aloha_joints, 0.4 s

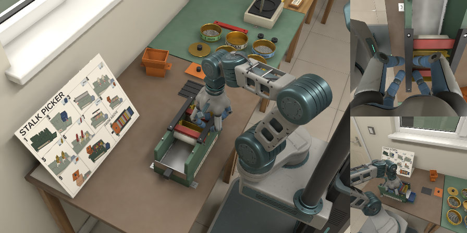R joints -65 86 -25 137 0 67 23, 320 76 154, 0 0 -100, 71 -71 0, 34, tips 0 -26 155, 27 0 156, 0 27 156, -26 0 156. Torso joints 507. Camera 43 846 1115, 31 -58 -75, -88 -47 0
[-1.130, 1.507, -0.429, 2.396, -0.002, 1.170, 0.409, 0.21, 0.000, -0.026, 0.155, 0.027, 0.000, 0.156, 0.000, 0.027, 0.156, -0.026, 0.000, 0.156, 0.507]

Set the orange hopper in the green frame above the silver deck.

[-1.099, 1.499, -0.424, 2.314, -0.002, 1.248, 0.413, 0.28, 0.000, -0.033, 0.157, 0.033, 0.000, 0.157, 0.000, 0.033, 0.157, -0.033, 0.000, 0.157, 0.507]
